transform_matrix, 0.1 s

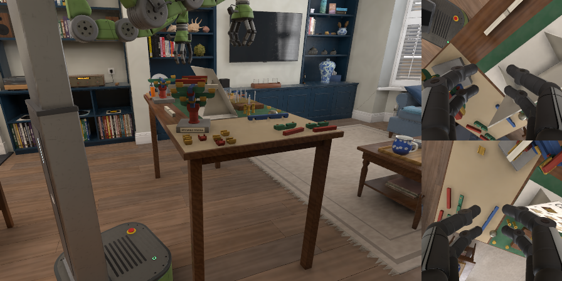R 625 -200 1202, 0 0 -100, -11 99 0, 30, tips 18 -23 146, 18 23 146, -18 23 146, -18 -23 146. L 541 132 1122, 0 0 -100, 88 47 0, 41, tips 18 29 147, 18 -29 147, -18 -28 147, -18 29 147. Base. Camera -255 -1008 1158, 62 72 -33, 76 -65 -1
right matrix: -0.994 -0.105 0.002 0.625 -0.105 0.994 -0.003 -0.200 -0.002 -0.003 -1.000 1.202; gripper: 0.030; thumb: 0.018 -0.023 0.146; index: 0.018 0.023 0.146; middle: -0.018 0.023 0.146; ring: -0.018 -0.023 0.146
left matrix: -0.470 0.883 0.005 0.541 0.883 0.470 0.002 0.132 0.000 0.005 -1.000 1.122; gripper: 0.041; thumb: 0.018 0.029 0.147; index: 0.018 -0.029 0.147; middle: -0.018 -0.028 0.147; ring: -0.018 0.029 0.147
base: 0.000 0.000 0.000

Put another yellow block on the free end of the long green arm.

right matrix: -0.994 -0.105 0.001 0.626 -0.105 0.994 -0.004 -0.200 -0.001 -0.004 -1.000 1.201
left matrix: -0.470 0.883 0.004 0.542 0.883 0.470 -0.001 0.133 -0.003 0.003 -1.000 1.121; ring: -0.018 0.029 0.146
base: -0.031 -0.021 -0.032
